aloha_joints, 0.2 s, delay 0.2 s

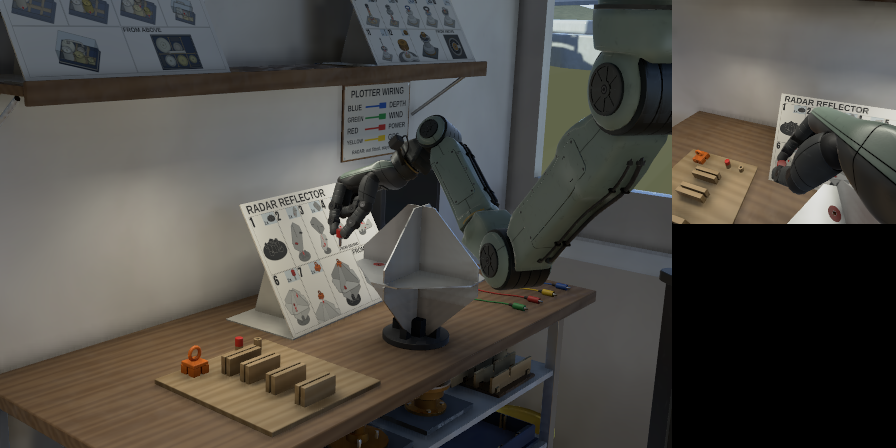R joints 85 37 87 39 -93 -3, 313 -622 245, 44 22 -87, 51 -86 4, 1, tips 20 41 148, 22 69 150, 8 54 76, -13 51 67. Torso joints 705. Base. Camera 745 990 651, -25 -94 -23, -97 25 2
[1.477, 0.649, 1.523, 0.680, -1.620, -0.045, 0.01, 0.020, 0.041, 0.148, 0.022, 0.069, 0.150, 0.008, 0.054, 0.076, -0.013, 0.051, 0.067, 0.705, 0.000, 0.000, 0.000]

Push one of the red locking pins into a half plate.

[1.612, 0.745, 1.559, 0.767, -1.798, -0.037, 0.00, 0.023, 0.060, 0.142, 0.025, 0.051, 0.143, 0.008, 0.053, 0.077, -0.013, 0.050, 0.067, 0.705, 0.000, 0.000, 0.000]
